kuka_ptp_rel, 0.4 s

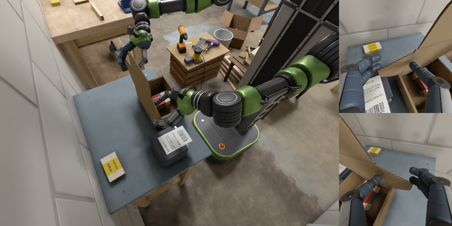R joints 19 12 73 66 -90 19, 644 -221 188, 73 39 -56, 46 -89 -3, 60, tips 0 -39 145, 12 38 147, -12 38 147. L joints -4 7 80 65 -68 31, 640 44 188, 74 -37 -56, -43 -90 3, 60, tips 0 39 145, 12 -38 147, -12 -38 147. Torso joints 816. Base. Camera 753 319 662, -26 -46 -85, -88 48 2

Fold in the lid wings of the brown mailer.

R: PTP_REL {A1 -3.78, A2 -7.55, A3 9.14, A4 -0.02, A5 15.05, A6 8.64}
R: GRIP(60.7)
L: PTP_REL {A1 -6.55, A2 -4.51, A3 5.24, A4 -5.61, A5 17.41, A6 12.06}
L: GRIP(60.4)
